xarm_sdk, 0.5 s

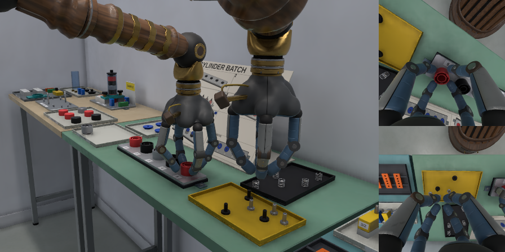R 518 -384 114, 0 0 -100, 71 70 0, 18, tips 0 -19 179, 18 0 178, 0 19 179, -18 0 178. L 519 -143 43, 0 0 -100, -97 25 0, 45, tips 0 32 178, 32 0 179, 0 -32 178, -32 0 178. Base. Camera 11 -828 371, 58 77 -26, 80 -60 1
right.set_servo_cartesian([518.3, -383.9, 113.6, -179.9, 0.0, 134.7])
right.set_gripper_position(77)
right.move_thumb(0.0, -18.6, 179.0)
right.move_index(18.4, -0.1, 178.3)
right.move_middle(0.0, 18.7, 178.7)
right.move_ring(-18.4, -0.1, 178.3)
left.set_servo_cartesian([519.4, -143.0, 42.7, -179.9, 0.0, -104.3])
left.set_gripper_position(194)
left.move_thumb(0.0, 32.4, 178.5)
left.move_index(32.2, -0.1, 178.6)
left.move_middle(0.2, -31.8, 178.0)
left.move_ring(-32.3, 0.4, 177.9)
base.move(0.0, 0.0, 0.0)

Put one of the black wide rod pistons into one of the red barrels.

right.set_servo_cartesian([482.4, -342.6, 68.7, -179.9, -0.1, 134.8])
right.set_gripper_position(79)
right.move_thumb(0.0, -19.2, 179.2)
right.move_index(18.7, -0.1, 178.5)
right.move_middle(0.0, 19.0, 178.9)
right.move_ring(-18.7, -0.1, 178.5)
left.set_servo_cartesian([503.5, -87.8, 81.4, -179.8, 0.0, -104.3])
left.set_gripper_position(201)
left.move_thumb(0.0, 32.8, 178.5)
left.move_index(32.9, -0.1, 178.6)
left.move_middle(0.2, -32.0, 178.2)
left.move_ring(-32.4, 0.4, 178.9)
base.move(0.0, 0.1, 0.0)
